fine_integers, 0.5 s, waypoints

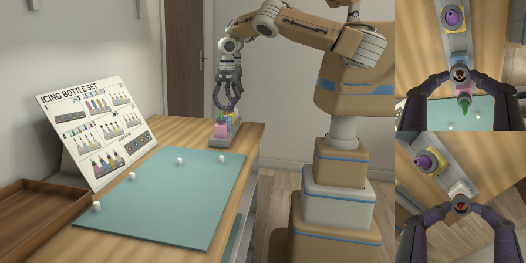R 462 -94 136, 0 0 -100, 74 -68 0, 30, tips 0 -22 146, 0 25 146. L 464 82 136, 0 0 -100, -99 10 0, 29, tips 0 23 146, 0 -23 146. Base. Camera 248 1306 425, 25 -92 -30, -96 -26 0
46205,-9395,13640,-28765,-12601,-20,2963,0,-2156,14593,0,2467,14606,46400,8235,13613,-21031,23337,60,2916,0,2252,14596,0,-2324,14647,0,0,0

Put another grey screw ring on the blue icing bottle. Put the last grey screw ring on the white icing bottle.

46105,-9133,12682,-28768,-12598,-22,1516,0,-1477,14399,0,1409,14333,46434,8271,12651,-21031,23338,61,1443,0,1482,14384,0,-1151,14335,0,-9,-1
